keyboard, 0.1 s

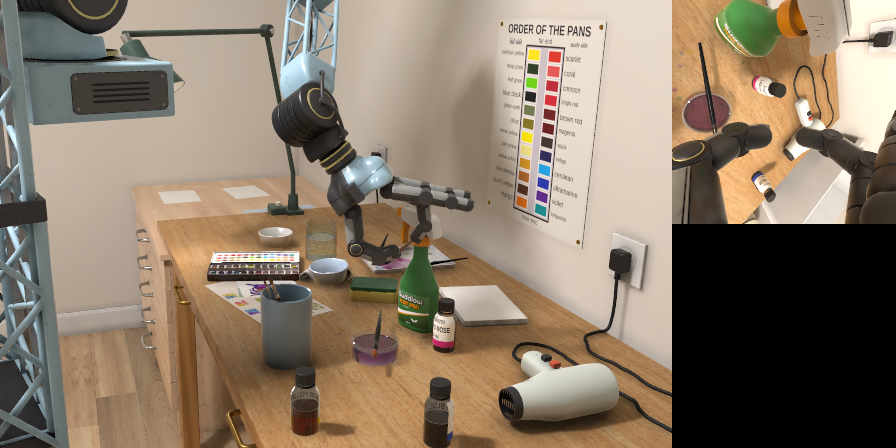R 124 374 1172, 62 78 -4, 78 -62 -9, 24, tips 0 -25 158, 30 122 159, 0 23 160, -30 124 157. Base. Camera 566, 0 27 96, 100 -1 0

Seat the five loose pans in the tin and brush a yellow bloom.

esc
